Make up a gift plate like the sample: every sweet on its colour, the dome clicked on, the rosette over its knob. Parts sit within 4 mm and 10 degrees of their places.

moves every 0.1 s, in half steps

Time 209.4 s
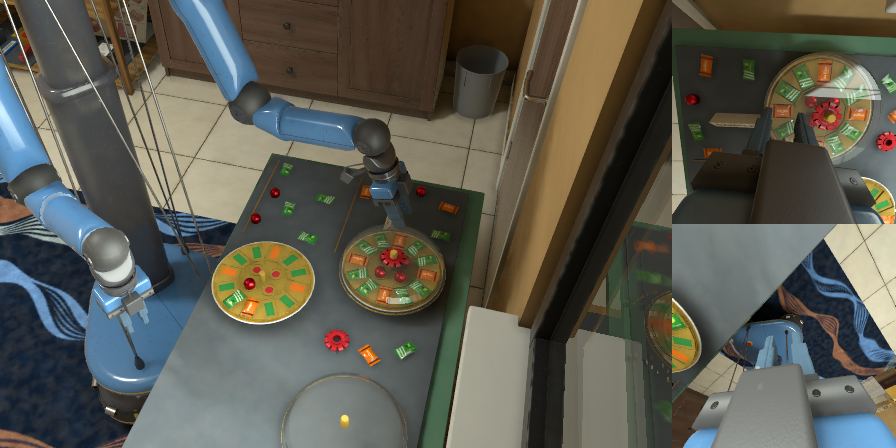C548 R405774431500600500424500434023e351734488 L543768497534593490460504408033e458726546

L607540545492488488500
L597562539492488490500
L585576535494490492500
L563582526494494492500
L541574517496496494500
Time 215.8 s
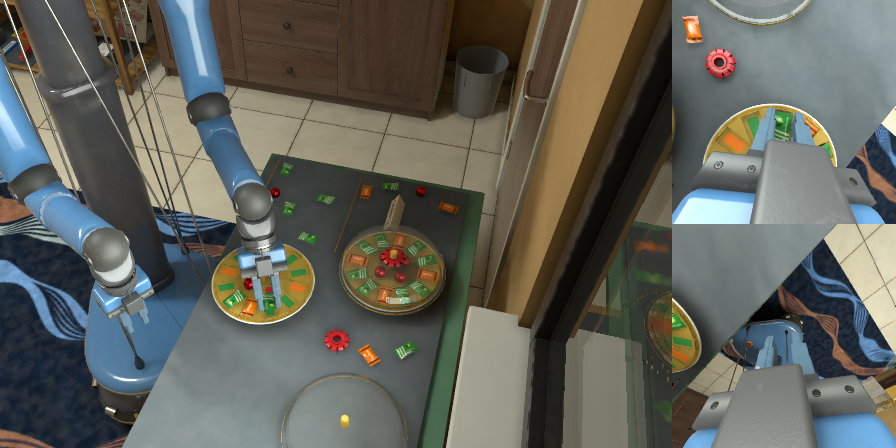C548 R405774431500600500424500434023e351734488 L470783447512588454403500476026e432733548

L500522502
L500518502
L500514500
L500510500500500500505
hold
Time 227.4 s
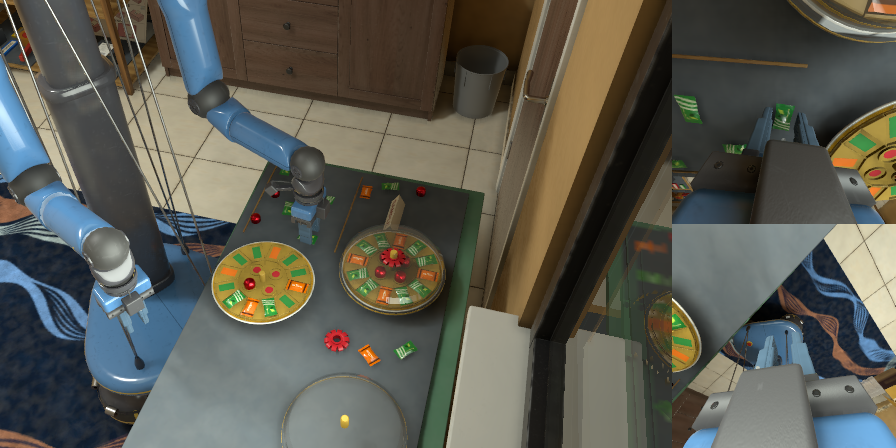C548 R405774431500600500424500434023e351734488 L489796508500600500462500408033e430735562

L500522500500498500497
L500514500500498500496
L500508500500500500500
L500506500
hold
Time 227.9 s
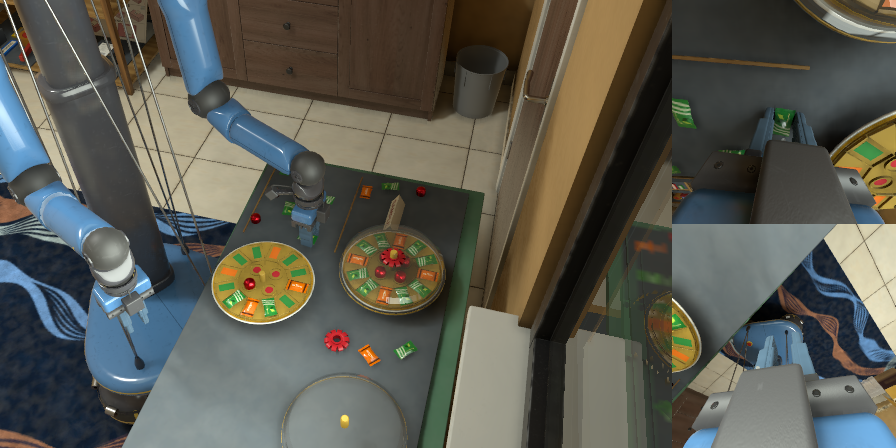C548 R405774431500600500424500434023e351734488 L489799508500600500462500407029e430735562

L500502500500500500497
hold
L500502500500500500497
hold
hold
L500470500
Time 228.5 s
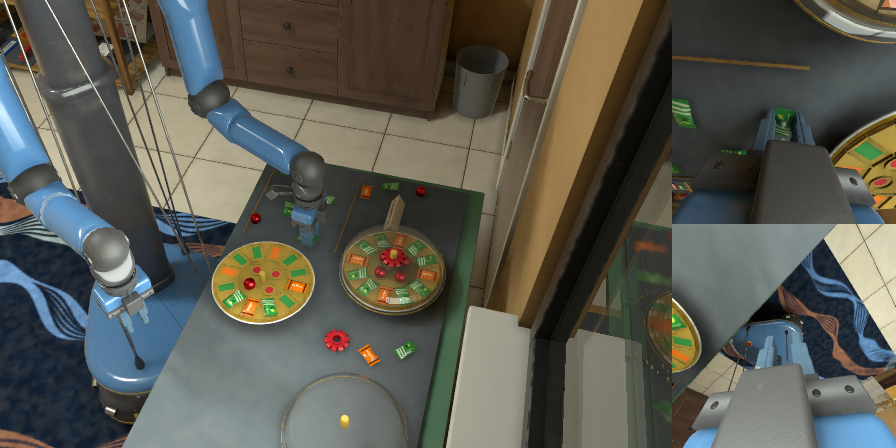C548 R405774431500600500424500434023e351734488 L489799508500600500462500407025e430735562

L498440492500496500500
L495436450500472500500
L489446406500448500500
L487458386500438500500
L487470388500438500500
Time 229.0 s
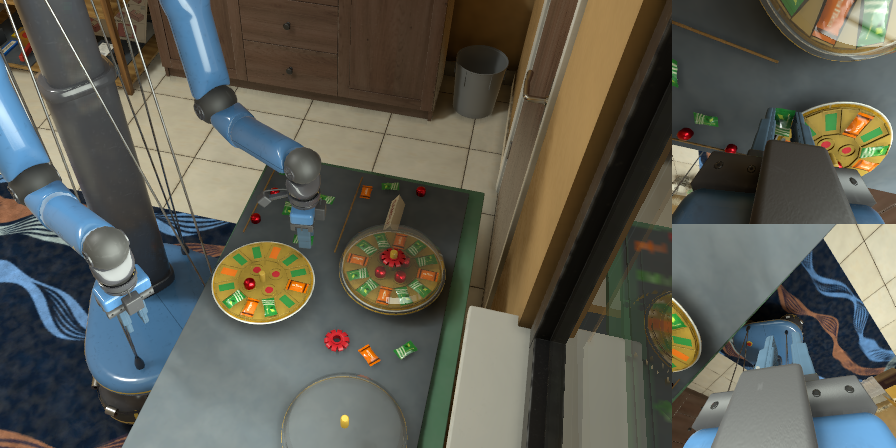C548 R405774431500600500424500434023e351734488 L487784491501600500494500400025e436734553

L489490404500446502500
L492508428500460502500
L495510462500478500500
L498504490498492500500
L500502500
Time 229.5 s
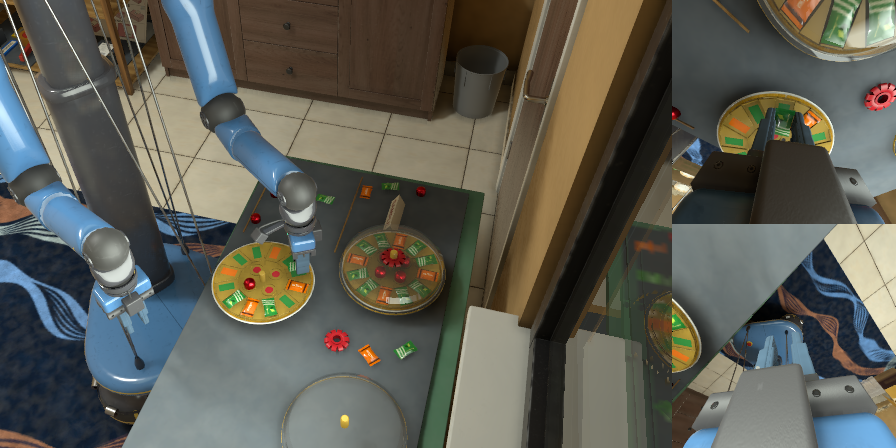C548 R405774431500600500424500434023e351734488 L485783475500600500525500403025e441730542

hold
hold
hold
hold
L500514502
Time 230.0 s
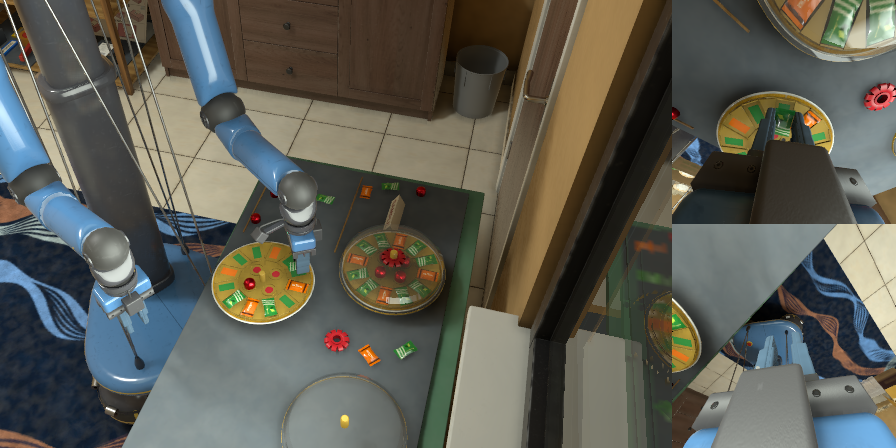C548 R405774431500600500424500434023e351734488 L485783475500600500525500403025e441730542

L500524502
L500524500
L500518498
L500512500
L500508500500500500505
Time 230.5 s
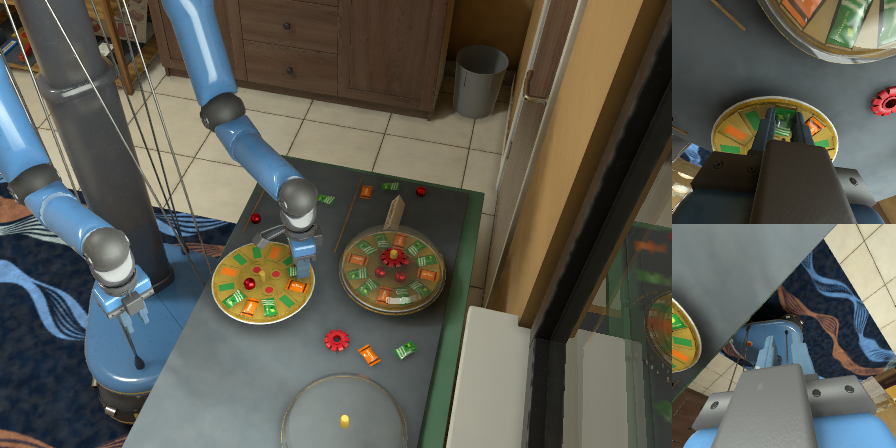C548 R405774431500600500424500434023e351734488 L485788475500600500525500403025e441730542

hold
hold
hold
hold
hold
L500478500
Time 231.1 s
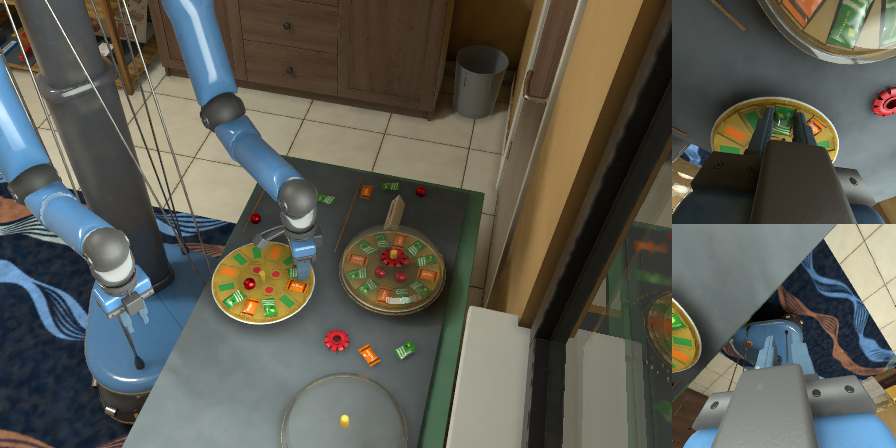C548 R405774431500600500424500434023e351734488 L485788475500600500525500403030e441730542

L504456510500502500523
L530462553500510500500
L555478598500518500500
L561488614500522500500
L559490612500522500500
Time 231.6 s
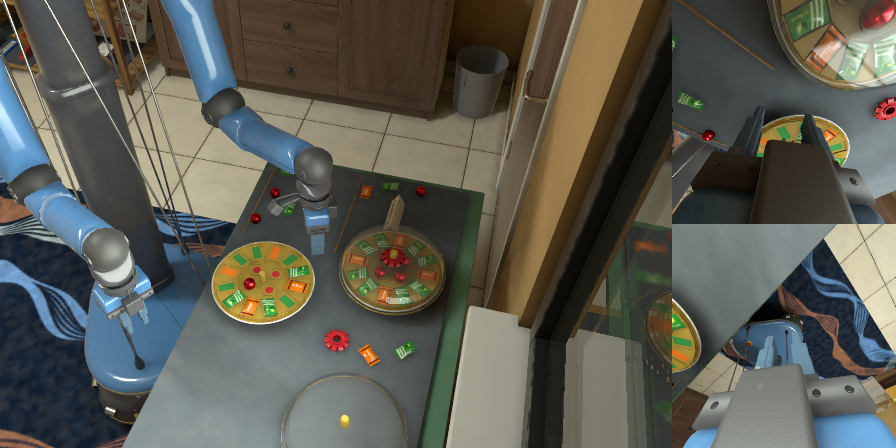C548 R405774431500600500424500434023e351734488 L495779493500600499514499401053e440732550

L557492608500520500500
L557492604502520498500
L557492604502520498500
L559492606502520500500
L559500606502520500500
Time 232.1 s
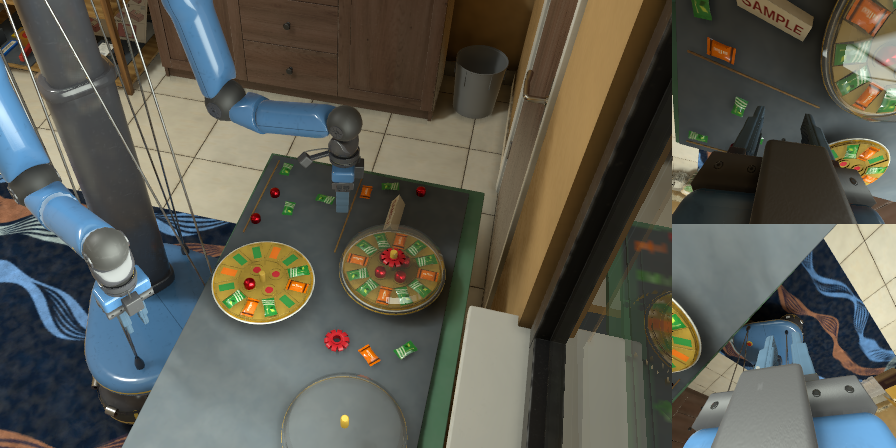C548 R405774431500600500424500434023e351734488 L510776522500600499495499400053e441733558

L557512604502520498500
L553538598500518498500
L549560589500516500500
L536570565502512500500
L523568539502508498500
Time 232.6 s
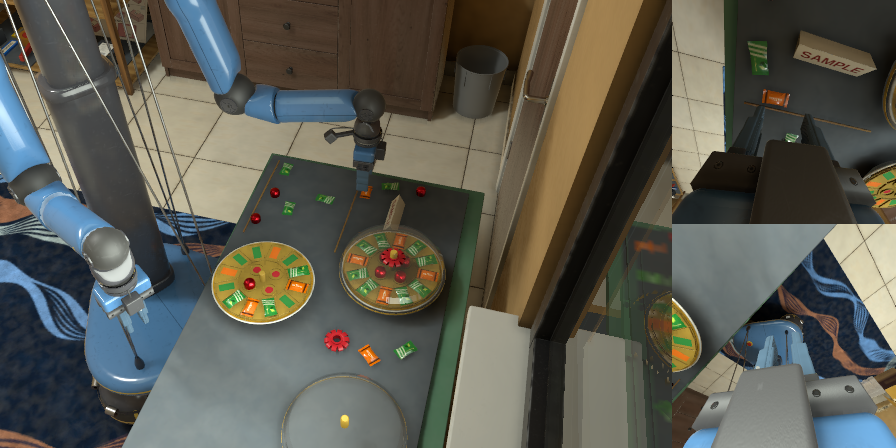C548 R405774431500600500424500434023e351734488 L523785545499600499480499402053e445733563

L511544518
hold
hold
L500502500
hold
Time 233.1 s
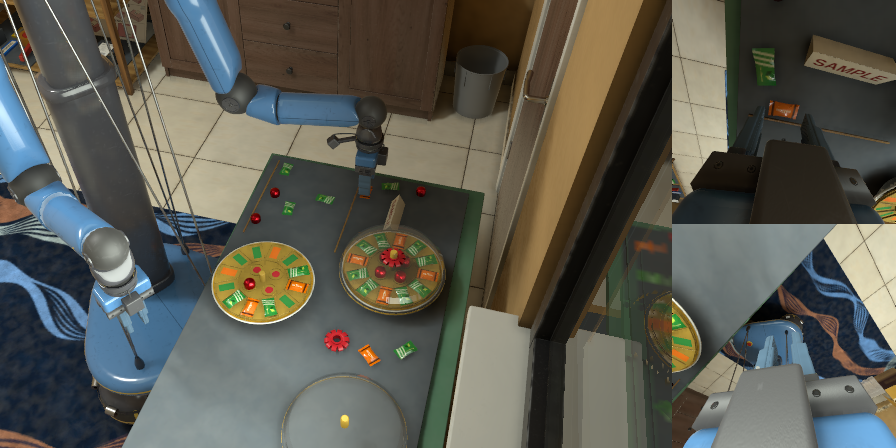C548 R405774431500600500424500434023e351734488 L525792548500600500478500403053e446733563

hold
L500518500
L498532502
L498532502
L500524500500500500497
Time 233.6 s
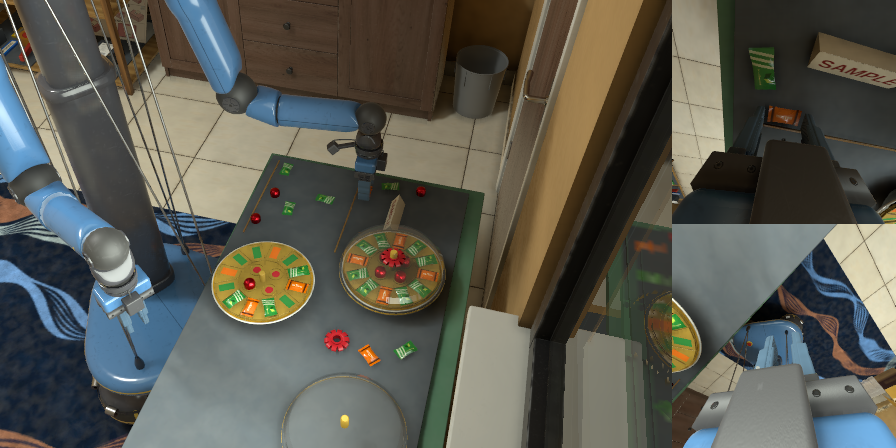C548 R405774431500600500424500434023e351734488 L525798548500600500478500403053e446733563

L502514500500500500496
L500508500
hold
L498504500500500500497
hold
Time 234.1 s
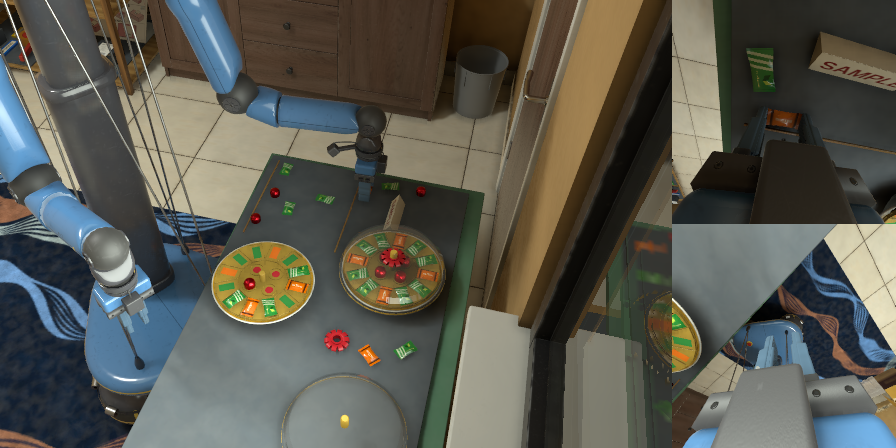C548 R405774431500600500424500434023e351734488 L525799548500600500478500403046e446733563

L500502500500500500497
hold
hold
hold
L492476490
L477454477
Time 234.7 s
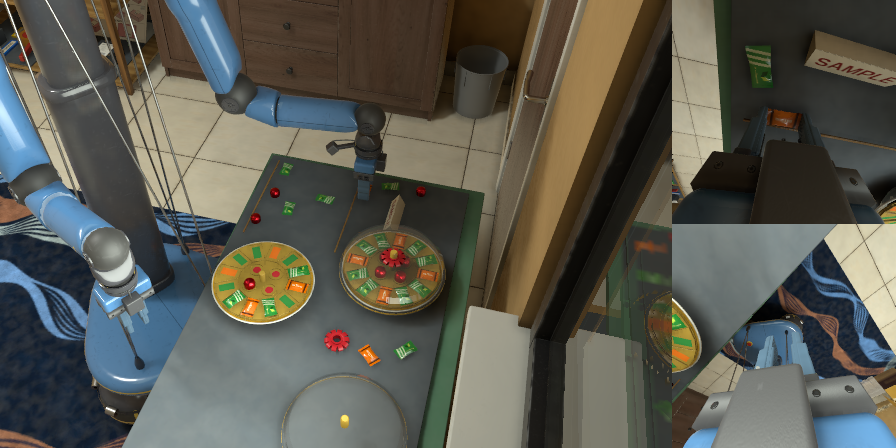C548 R405774431500600500424500434023e351734488 L523795547500600500478500403045e446733563

L452460449500502500500
L428474424
L415480410500502500500
L413482409500504500500
L413482409
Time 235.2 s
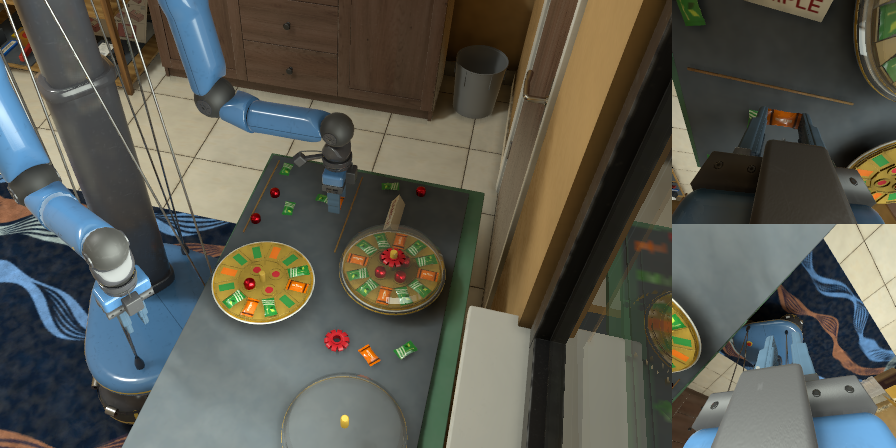C548 R405774431500600500424500434023e351734488 L506788528501600500476501403045e433735563

L415482408500502502500
L413482409
L413482409498502502500
L413484409
L415490410500502502500
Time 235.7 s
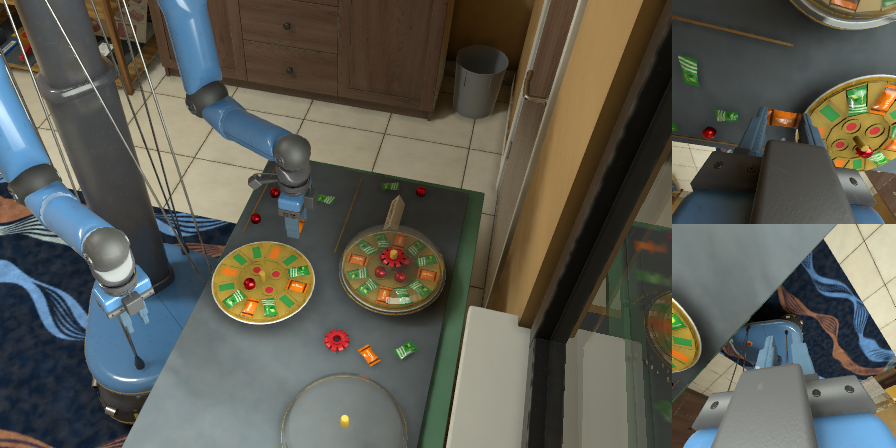C548 R405774431500600500424500434023e351734488 L480782501500600501474501403045e429735562

L428502420500502500500
L442512438498502500500
L467512465
hold
hold
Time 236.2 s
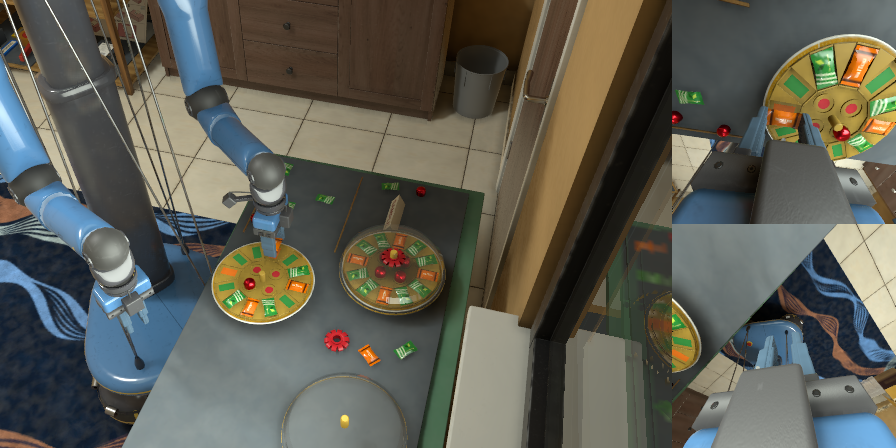C548 R405774431500600500424500434023e351734488 L470783490501600500473500404045e429735558

hold
hold
hold
hold
L500512500
L498522500
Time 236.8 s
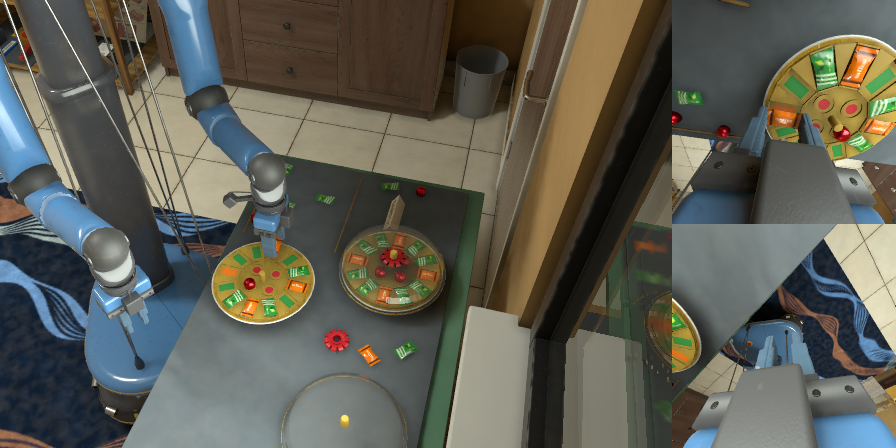C548 R405774431500600500424500434023e351734488 L470784490500600500473500404045e429735558

L498524500
L500518500
L500512500
L500508500500502500505
hold
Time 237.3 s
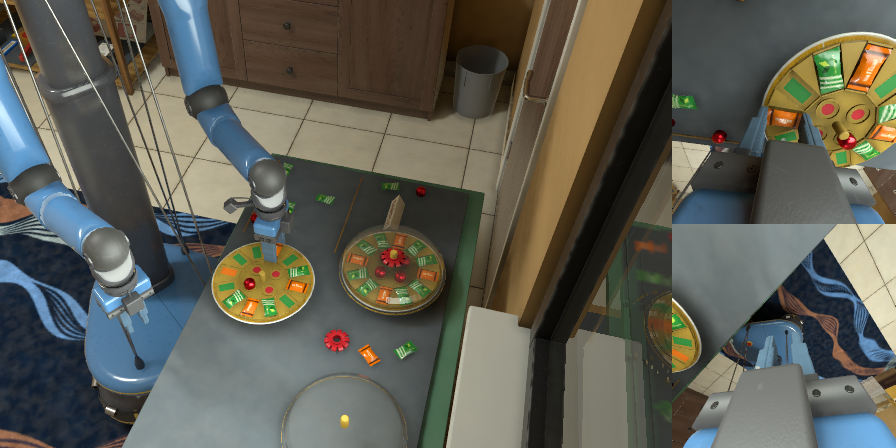C548 R405774431500600500424500434023e351734488 L470788490500600500472500404045e429735558

L500504500500500500500
L500502500
hold
hold
hold
hold
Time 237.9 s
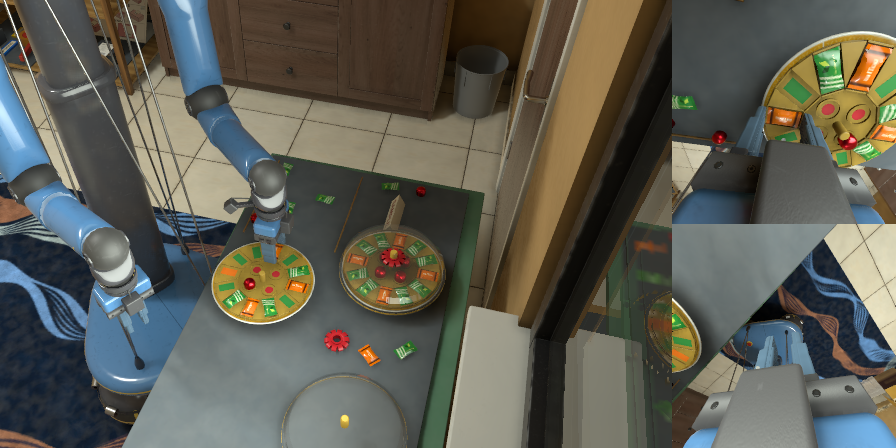C548 R405774431500600500424500434023e351734488 L470788490500600500472500404050e429735558

L500478500
L504458508500500500483
L523470545500502500500
L545492589
L553510606500502500500
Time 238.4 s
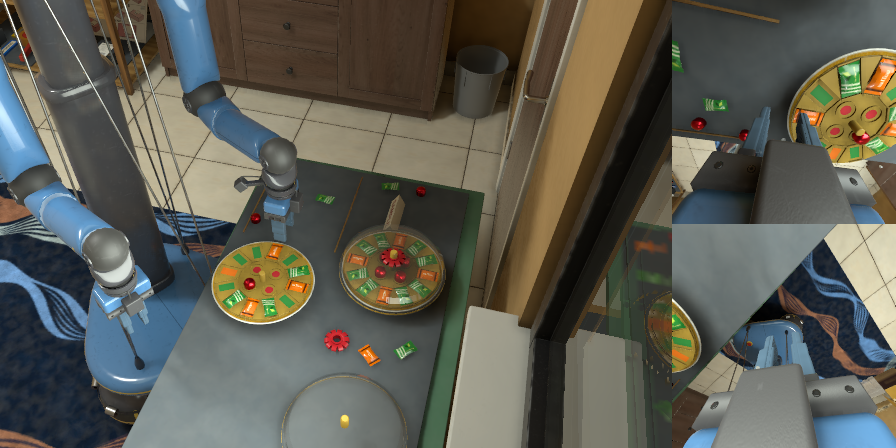C548 R405775431500600500424500434023e351734488 L476782502500600500471500404034e427735563

L553518606500504500500
L553522606
L553524604502502498500
L553528602502504498500
L551530601
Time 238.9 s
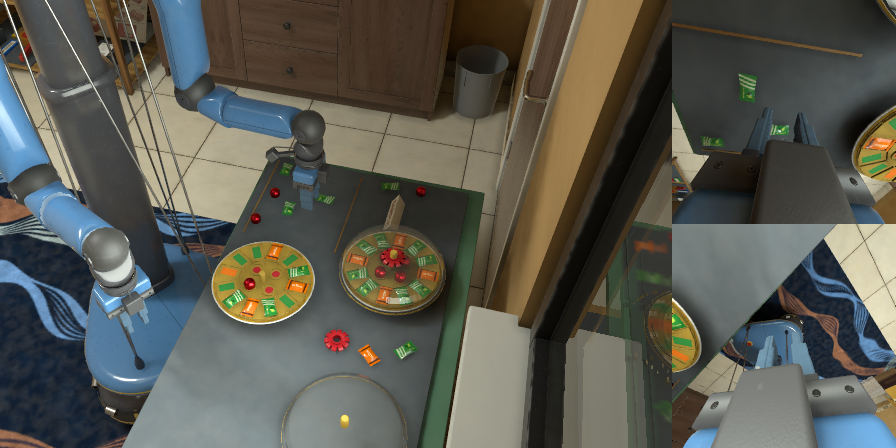C548 R405774431500600500424500434023e351734488 L490788531500600499468499405033e421736569

L545530587
L534530565502502500500
L519520535
hold
hold
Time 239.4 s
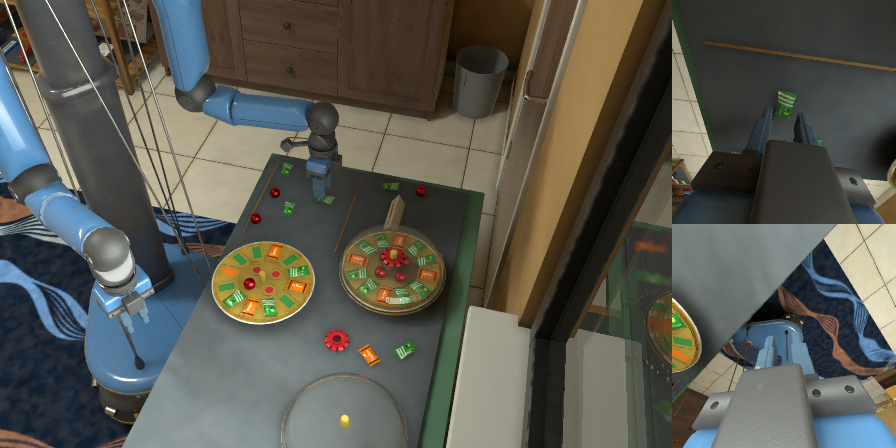C548 R405774431500600500424500434023e351734488 L496792543499600500467500406033e421736568

hold
L500504500
hold
hold
hold
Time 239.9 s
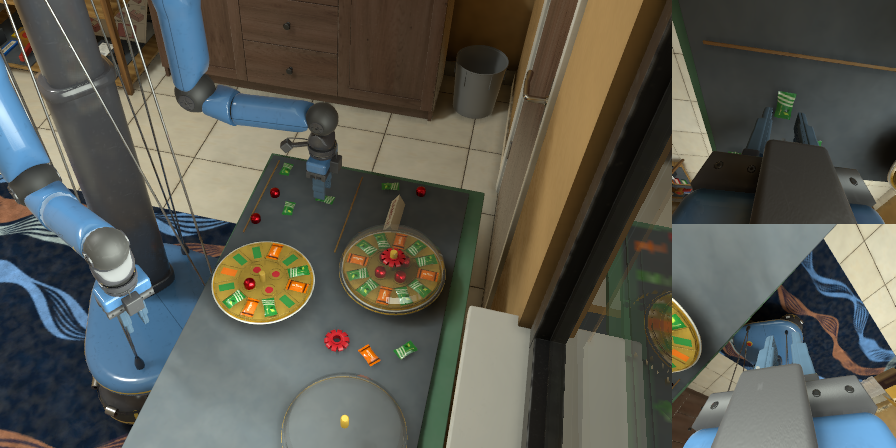C548 R405774431500600500424500434023e351734488 L496793543500600500467500406033e421736568

L500516500
L500530500500500498500
L500530500
L500524500500500500497
L500516500500500500496
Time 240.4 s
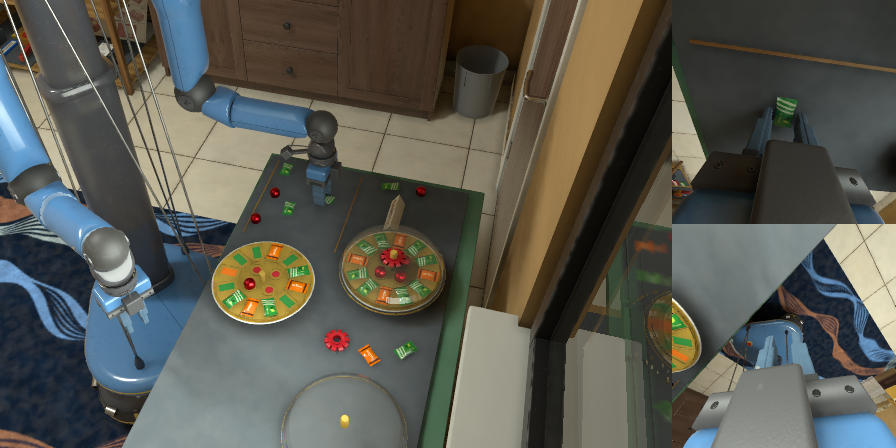C548 R405774431500600500424500434023e351734488 L496798542500600500467500406033e421736568

L500508500
hold
L500504500500500500497
hold
L500502500500500500497
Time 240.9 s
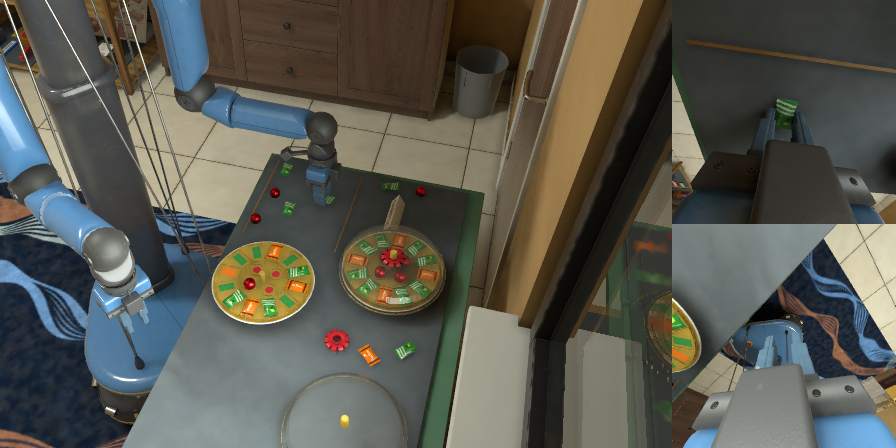C548 R405774431500600500424500434023e351734488 L496799542500600500467500406026e421736568

hold
hold
L494476492500506500500
L483452476500514500500
L462456447500528500500
L442472422500544500500
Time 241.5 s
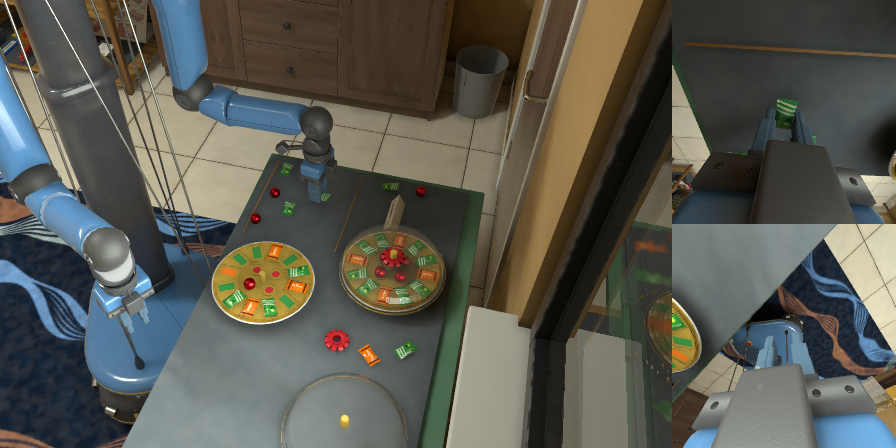C548 R405774431500600500424500434023e351734488 L494792539501600500460501408025e419735569

L431476408500552500500
L429476404500554502500
L429476404498554502500
L429476404498554502500
L429480402498554502500
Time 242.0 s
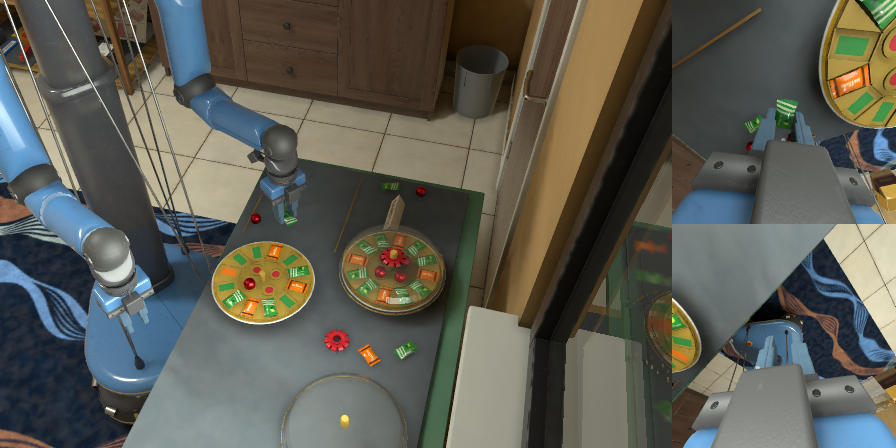C548 R405774431500600500424500434023e351734488 L475785513501600500422501438025e421735571

L431486404498552502500
L439498416500546500500
L452508435500536500500
L473510463498522502500
hold
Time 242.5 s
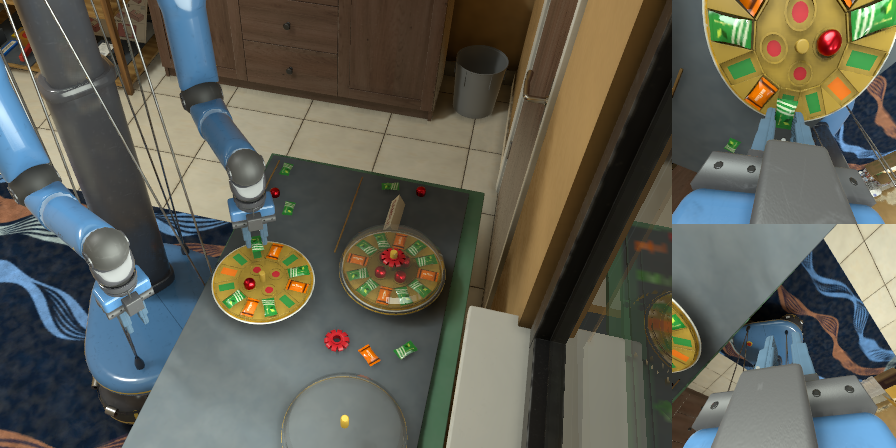C548 R405774431500600500424500434023e351734488 L459783491501600500403501475025e425735563

hold
hold
hold
hold
hold
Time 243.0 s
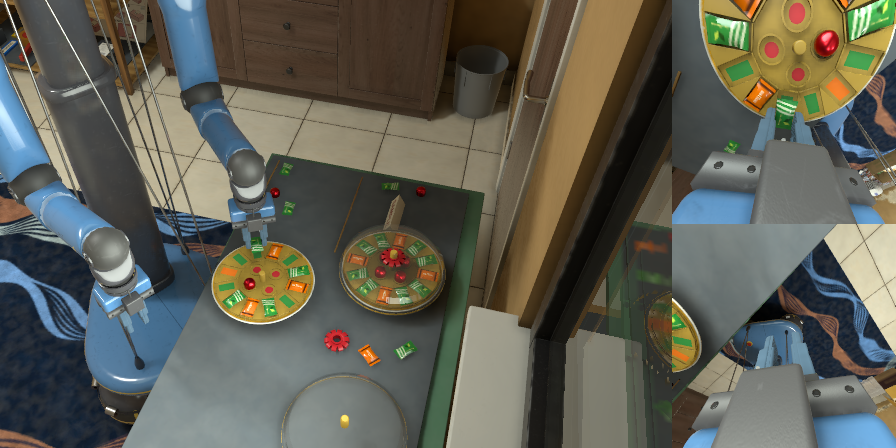C548 R405774431500600500424500434023e351734488 L459783491500600500403500476025e425735563

L498514500
L498524500
L500524500
L500518500
L500512500
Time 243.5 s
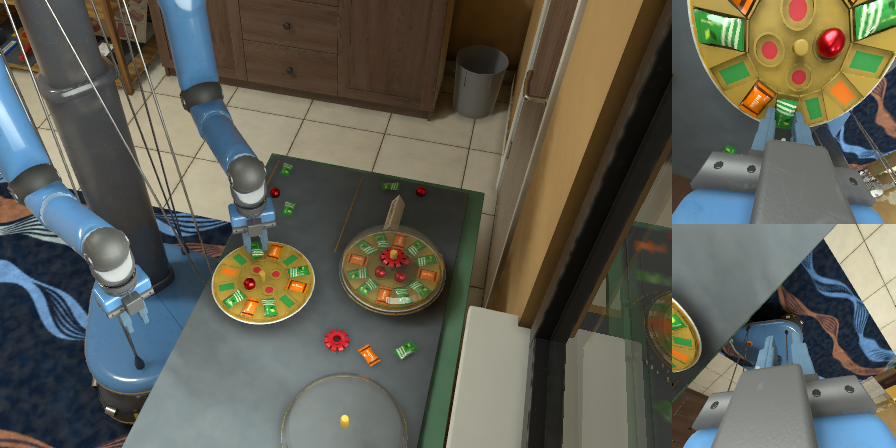C548 R405774431500600500424500434023e351734488 L459787491500600500403500476025e425735564

L500508500500500500505
L500506500
hold
hold
hold
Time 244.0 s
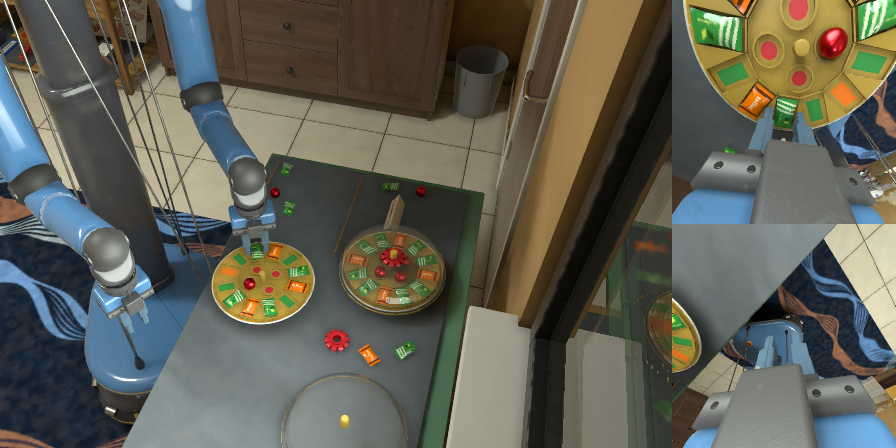C548 R405774431500600500424500434023e351734488 L459788491500600500403500476030e425735564

hold
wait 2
L500470500
L508440506500496500503
L543432533500480500500
L582438564500462500500
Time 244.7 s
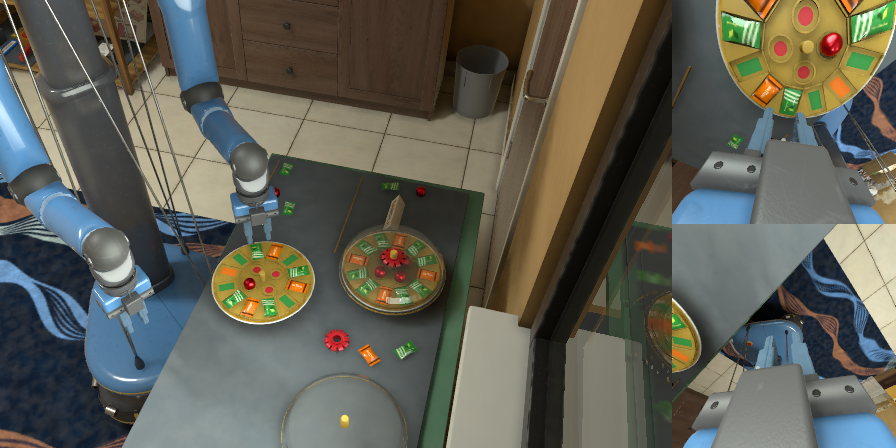C548 R405774431500600500424500434023e351734488 L463778494500600499405500470033e426735564

L598460577500454500500
L598486577502454500500
L598508577502454500500
L598520575502454500500
L596528573502456498500
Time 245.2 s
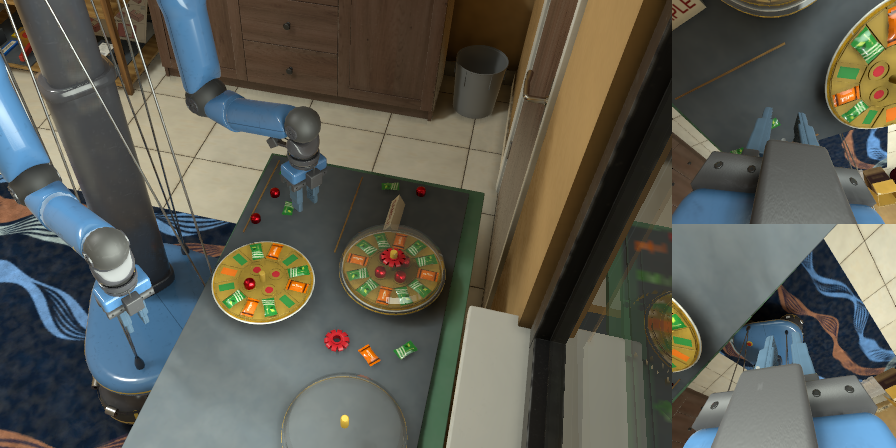C548 R405774431500600500424500434023e351734488 L487773513499600499424499436033e429735563

L596534575502456498500
L596536575500454498500
L596536573500456498500
L596538573502456498500
L596538575502456500500
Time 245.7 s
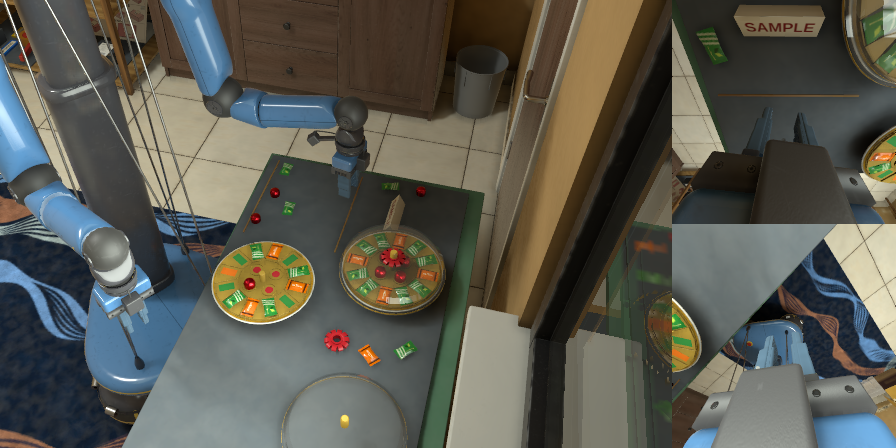C548 R405774431500600500424500434023e351734488 L512781533500600499456499410033e440734562

L596538575502456500500
L594538571502456498500
L580538562500462498500
L563532548500472498500
L537520527502484498500
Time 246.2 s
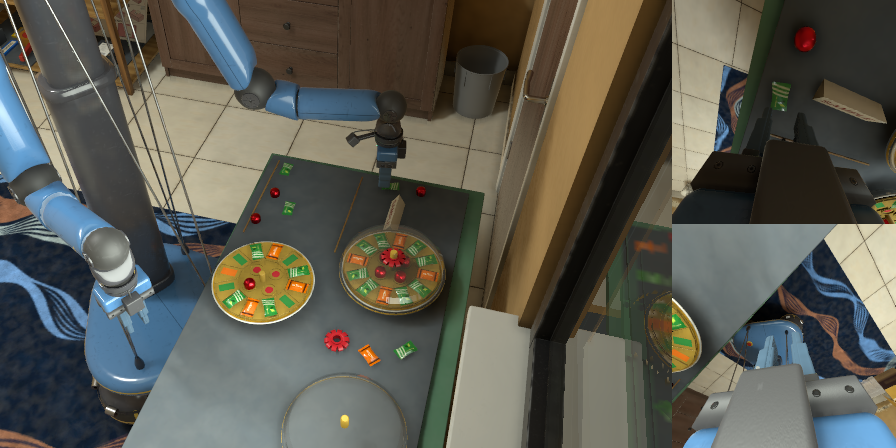C548 R405774431500600500424500434023e351734488 L537792553499600499495499400033e458729563

hold
L500502500
hold
L500502500
hold
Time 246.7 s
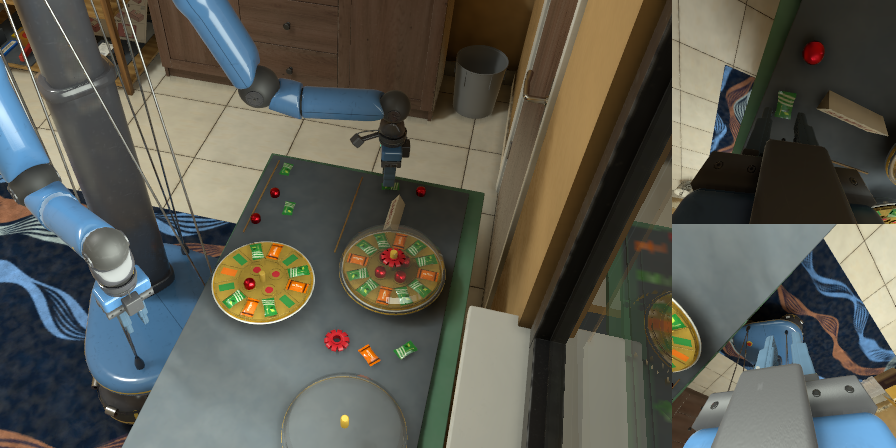C548 R405774431500600500424500434023e351734488 L539792554500600500497500400033e459728563

hold
hold
L500516500500498500500
L500530500
L500532500
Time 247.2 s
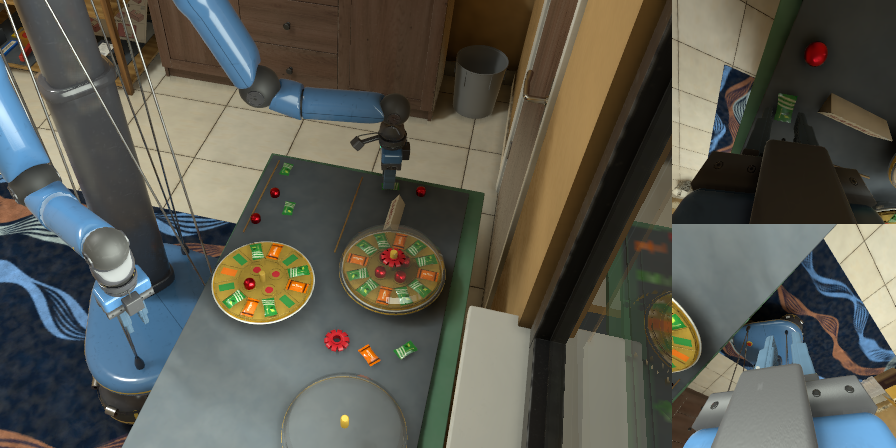C548 R405774431500600500424500434023e351734488 L539795554500600500498500400033e460728563

L500524500500498500497
L500516500500498500496
L500510500
hold
hold
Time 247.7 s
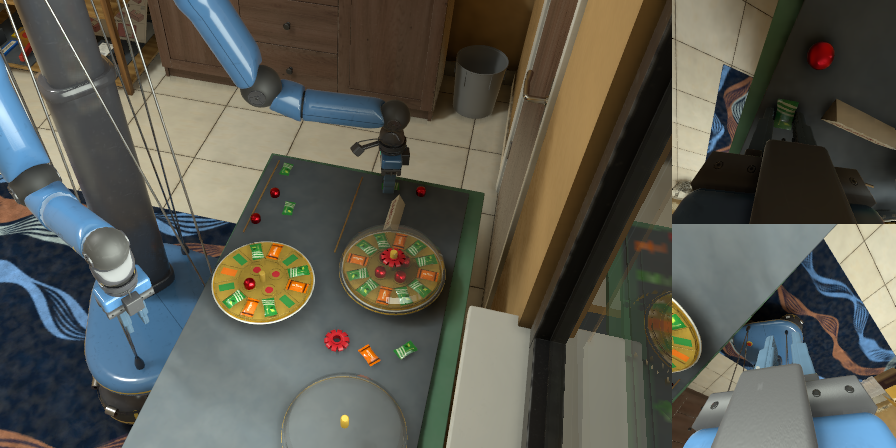C548 R405774431500600500424500434023e351734488 L539799554500600500499500400029e461728563

L500502500500500500497
hold
L500502500500500500497
hold
hold
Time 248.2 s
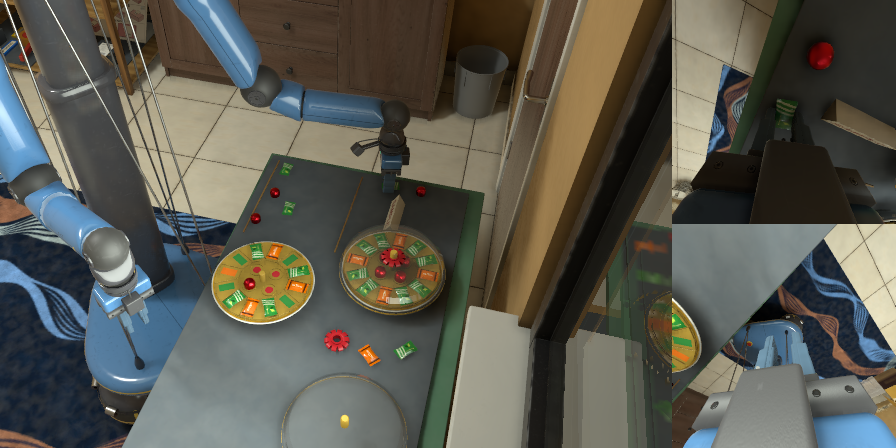C548 R405774431500600500424500434023e351734488 L539799554500600500499500400025e461728563

L490478490500512500500
L477454477500526500500
L459460453500546500500
L442476432500566500500
L434484422500576500500
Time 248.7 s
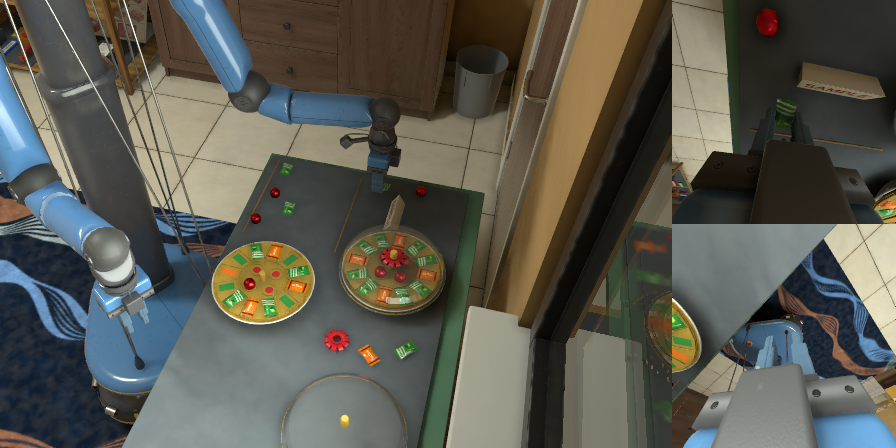C548 R405774431500600500424500434023e351734488 L531791544501600500466500406025e452731561

L432486422500578500500
L432488422498578502500
L434488424498578502500
L434488424500578500500
L432486422500576500500
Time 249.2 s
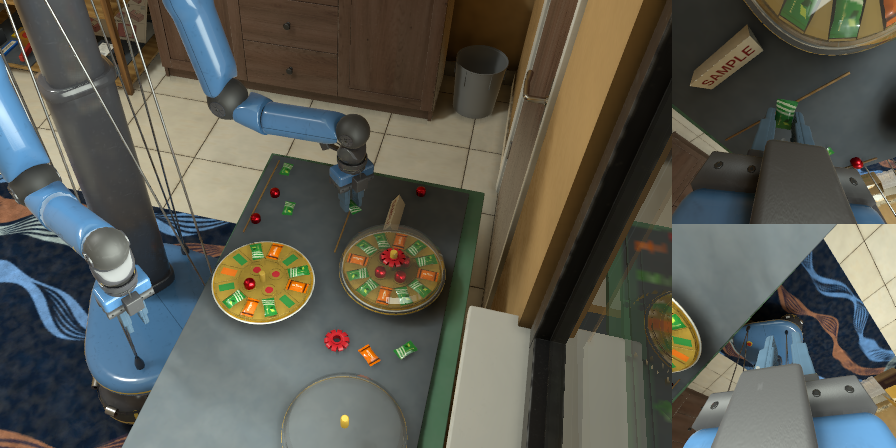C548 R405774431500600500424500434023e351734488 L512786523501600500411501454025e440734559

L432486422500576502500
L432486422498578502500
L434488422498578502500
L434490424498576500500
L434492422498576500500
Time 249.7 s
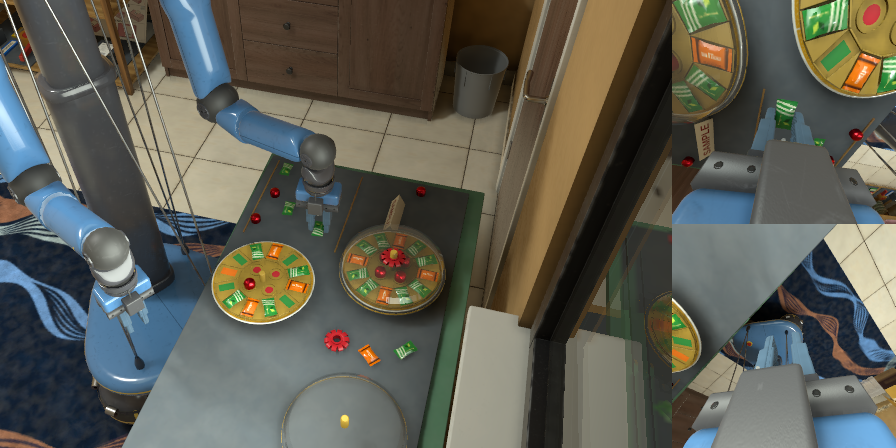C548 R405774431500600500424500434023e351734488 L493782501500600500403500526025e435734556

L434496424500576500500
L444506434500566500500
L454512449500552502500
L475510471498528502500
L494506490498508500500
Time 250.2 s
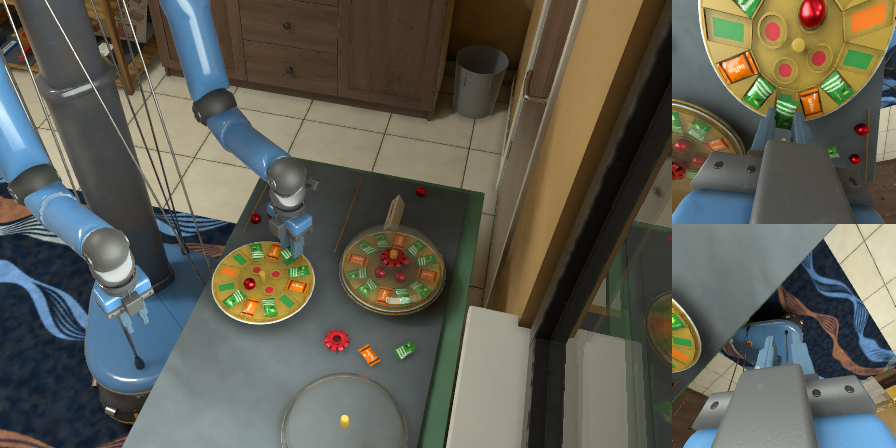C548 R405774431500600500424500434023e351734488 L480783486500600500430500571025e435733551

hold
hold
hold
hold
hold
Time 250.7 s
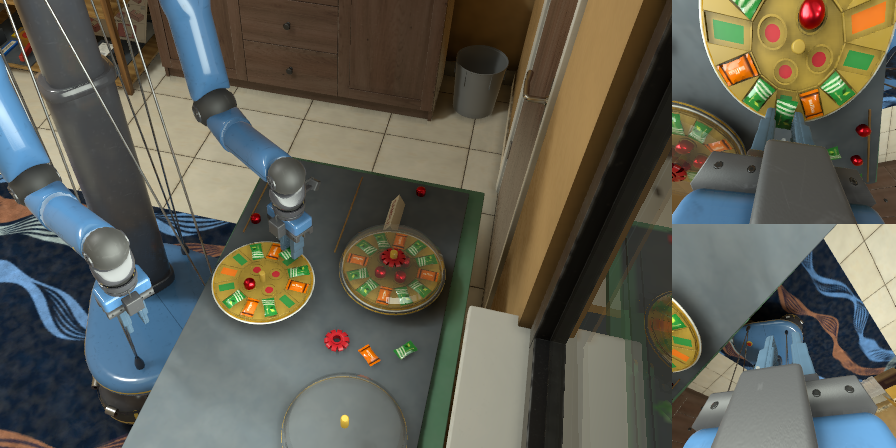C548 R405774431500600500424500434023e351734488 L480783486500600500430501572025e434733551

L500512500
L500522500
L500522500
L502518500
L500514500
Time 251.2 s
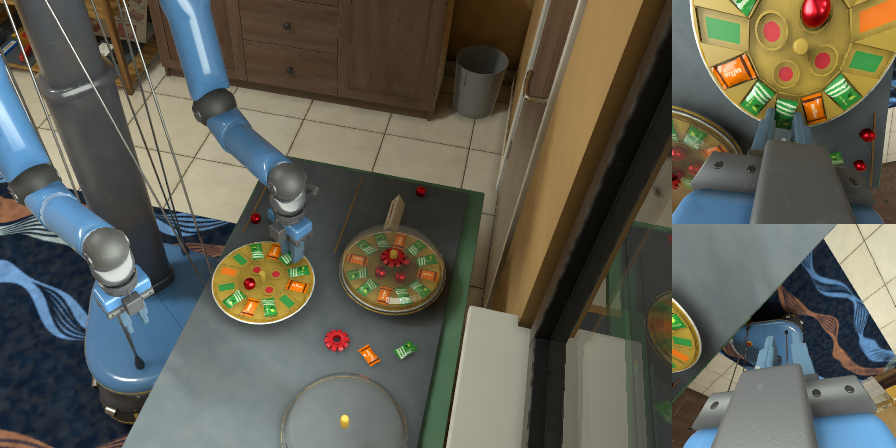C548 R405774431500600500424500434023e351734488 L480787485500600500430500572025e434734551

L500510500500502500505
hold
hold
hold
hold
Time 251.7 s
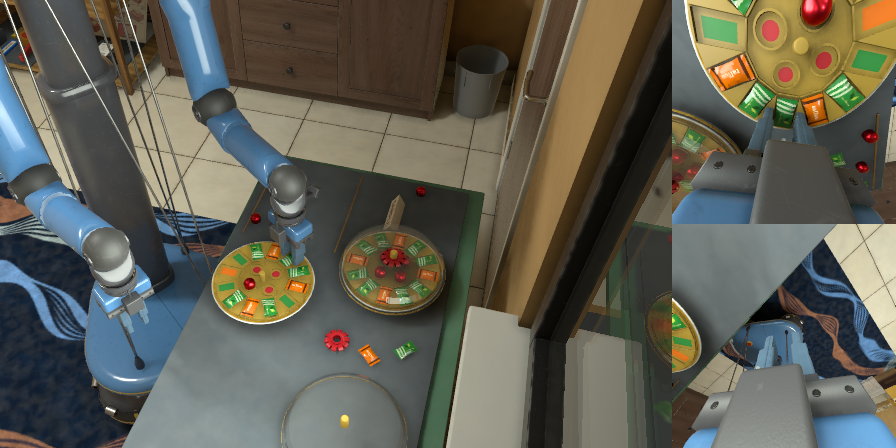C548 R405774431500600500424500434023e351734488 L480788485500600500431500572030e434734551

hold
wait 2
L512478510500492500500
L529458521498482498503
L555466542496464496500
L580486562496448494500
